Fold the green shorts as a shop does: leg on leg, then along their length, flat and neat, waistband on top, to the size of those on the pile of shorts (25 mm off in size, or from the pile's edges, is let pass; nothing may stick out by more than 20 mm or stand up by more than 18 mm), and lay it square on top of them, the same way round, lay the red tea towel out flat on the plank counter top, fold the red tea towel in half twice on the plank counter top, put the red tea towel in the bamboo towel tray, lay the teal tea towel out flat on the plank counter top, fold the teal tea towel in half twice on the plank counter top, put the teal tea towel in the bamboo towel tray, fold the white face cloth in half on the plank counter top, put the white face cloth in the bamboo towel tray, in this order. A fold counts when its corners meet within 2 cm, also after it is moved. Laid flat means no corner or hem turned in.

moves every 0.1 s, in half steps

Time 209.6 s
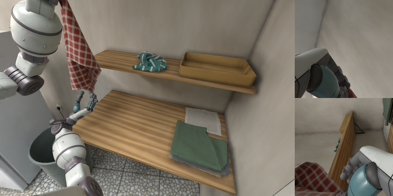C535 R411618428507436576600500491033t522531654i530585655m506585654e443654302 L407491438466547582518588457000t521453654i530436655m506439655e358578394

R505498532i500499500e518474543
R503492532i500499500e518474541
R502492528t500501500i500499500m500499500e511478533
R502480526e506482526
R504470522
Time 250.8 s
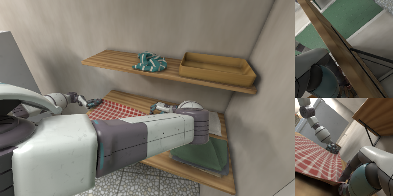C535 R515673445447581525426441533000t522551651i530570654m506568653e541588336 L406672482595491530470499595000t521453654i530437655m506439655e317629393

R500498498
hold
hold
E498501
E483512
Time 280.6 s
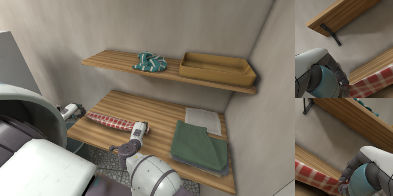C535 R496662392521576562525435571000t522551651i529570654m506569653e549605255 L392663429522576562475565429000t522449651i529430654m506430653e260611365

R490530472517500494500e485520482 L490532472515500495500
R490530470515500495500 L490532472515500495500
R489528470515500495500 L489528470517500494500
R489530468515500495500 L489528468516500497500e504516480
R487526469515500495500 L491526467513500495500
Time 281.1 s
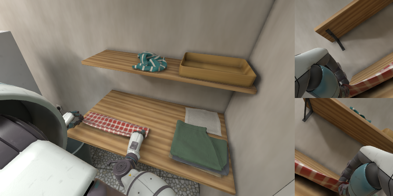C535 R494669385525565572522424562000t522551651i529570654m506569653e545610250 L389670421525565571478576439000t522449651i529430654m506431653e260616359

R490520472513500495500 L490520472513498495500
R491518474509500497500 L491520474511500496500
R492514477508500497500 L493514479508500497500
R495510485506500498500 L495510485506500498500
R497506492 L497506492
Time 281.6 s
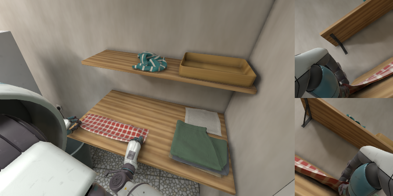C535 R491673379526558577519418555000t522551651i529570654m506569653e542613246 L387674415527558577481582445000t522449651i529430654m506430653e260619355

hold
hold
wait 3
Rt500503499i500496499 L500498500t500495499i500506498m500501500
R499498498t500502500m500501501 L499498498t499500500i500503499m500500501
Rt500501500i500497500 L497498497t499507501i500498500m500496501
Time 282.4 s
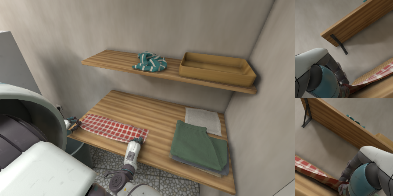C535 R491673379526558577519418554000t522551652i530570654m506570653e542613246 L387674415527557577481582446000t522449652i530430654m506430654e260620355

R499496496t500497501i501500500m500502501 L497498497t499509502i500496501m500496501
R498496494t499492501i500504501m499504501 L499496496t500509502i500495501m500496501
R498496494t499489501i500507501m499506501 L498494494t500507501i500495500m500496500
R498496494t500494501i500504501m500503501 L497494492t500503500i500497500
R499494492t500495500i500504500m500504500 L497494492t500504500i500495500m500495500
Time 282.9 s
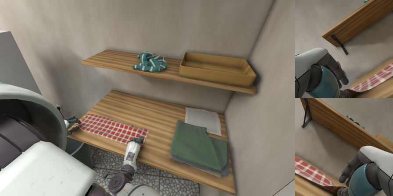C535 R491672377526558577519418555014t521541653i530575655m506575655e543612245 L386673413527557577481582446016t521461653i530424654m506424654e259619354

R499492490t500498500i500502500m500502500 L497494491t500501500i500499500m500498500
R498492488t500495500i500505500m500505500 L494494489t500504500i500496500m500496500
R497492484t500498500i500502500m500501500 L493492486t500502500i500498500m500498500
R495492479t500496500i500504500m500504500 L491490480t500505500i500495500m500495500
R493490468t500498500i500502500m500502500 L488490470t500502500i500499500m500498500
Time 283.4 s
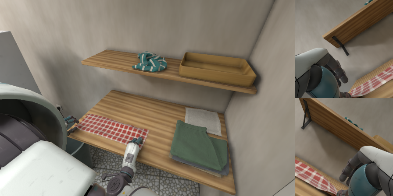C535 R490670374526558577519418555023t521537653i530580655m506579655e543610243 L385671410527557577481582446025t521465653i530419655m506419654e258617353

R490488459t500495500i500505500m500505500 L483490464t500505500i500496500m500496500e485486493
R491486461t500498500i500502500m500502500 L483486464498502501500t500502500i500498500m500498500e483480495
R495484468496496501500t500495500i500504500m500504500 L488482470496504501500t500504500i500496500m500497500e480474498
R502478476492492501500t500498500i500501500m500502500 L492478477493508505500t500502500i500498500
R507472478490490501500t500496500i500504500m500504500 L496476482491510505500t500503500i500497500m500497500
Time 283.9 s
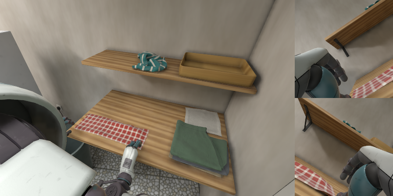C535 R488666365525559577518419556033t521532653i530584655m506585655e547602239 L381668402528559576479581445034t521469653i530415655m506415654e253611352

R511468482489488504500t501498500i500502500m500502500 L499470485489512504500
R513462483487486505500t501497500i500503500m500503500 L502464487487514505500t501503500i500498500m500498500
R516458484488488502500 L504462488489512506500i500498500m500498500
R517460488490490501500t500497500i500502499m500502499 L506464492491512505500
R516466492491490503500i500502499 L506468494491510503500t500502500i500498500m500498500
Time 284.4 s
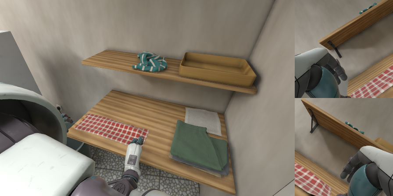C535 R491657360515568572513427567040t522528653i530588655m506589655e555581239 L382659398533568565468573440041t522473653i530411655m506411654e247600354

R513472495492492503500i500502500m500501500 L506474498492508503500i500499500
R509482497 L506484498
R504492499
hold
hold
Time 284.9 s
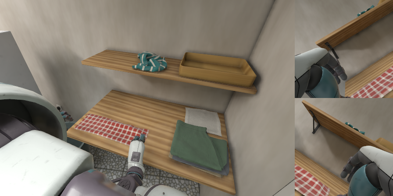C535 R493653359511571570512429570043t521526653i530590655m506590654e558572239 L383655397534571562465571438044t521474653i530410655m506410654e246597355

hold
L505498502498504501500
L512496504495510504500t500501500i500499500m500499500
L521494505494514506500
L526494508493518509500t500501500i500499500
L533492510491522510500t500502500i500498500m500498500
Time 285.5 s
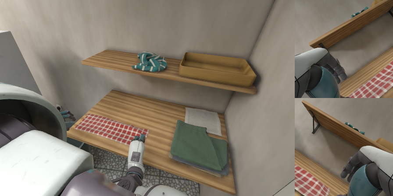C535 R493653359512571570511429570043t521526653i530590655m506590654e557572239 L387654398536574556457567439045t521475653i530409655m506409655e245594357

L536492513489526512500i500499500m500499500
L538492512489528512500t500503500i500497500m500497500e505474532
L538492512489528512500t500501500i500499500m500499500e508476535
L538494512489526510500t500503500i500497500m500497500
L540496512489526510500t500501500i500499500m500499500
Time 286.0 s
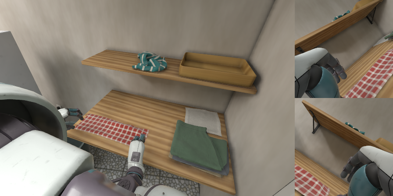C535 R493653359512571570512429570043t521526653i530590655m506590654e557572239 L396653400539582542439557445050t521477653i530407655m505406655e247589365

L541496513489528512500t500503500i500497500m500497500
L541496513489528512500t500501500i500499500m500499500
L541496513489526510500t500503500i500497500m500497500
L541498513489526510500t500501500i500499500m500499500
L541498515488526513500t500504500i500497500m500497500
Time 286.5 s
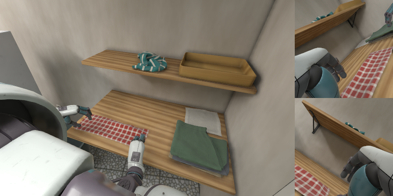C535 R493653359512571570512429570043t521526653i530590655m506590654e558572239 L408653403538590523420544459057t521480653i530403655m505403655e254587377

L541498515489526512500t500502500i500499500m500499500
L543498513492526513500t500503500i500498500m500498500
L544500512494528515500t501501500
L544500512497528516500t501502500i500498500m500498500
L544504512499526515500
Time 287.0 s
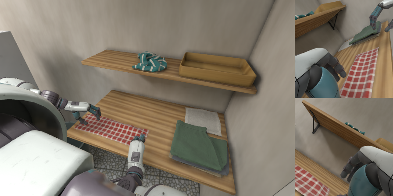C535 R493653359512571570512429570043t521526653i530590655m506590654e557572239 L419653406530595510408531478062t521483653i530401655m505400655e267578395

L544506510499526515500
L546506511499526515500t500501500i500499500
L546506511499528515500t500501500i500499500m500499500
L546510511497528516500t500501500i500499500e602412575
L546510511497526516500t500501500i500499500e615402570
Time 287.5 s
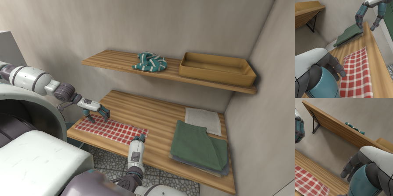C535 R493653359512571570512429570043t521526653i530590655m506590654e557572239 L428655408520598504402520499065t522485653i530400655m505399655e289562414

L546512511499526515500t500502500i500498500m500499500e628396564
L546514511499526515500e626414552
L545514514500526517500m500499500e608448537
L543512513499524515500
L537510510500522513500
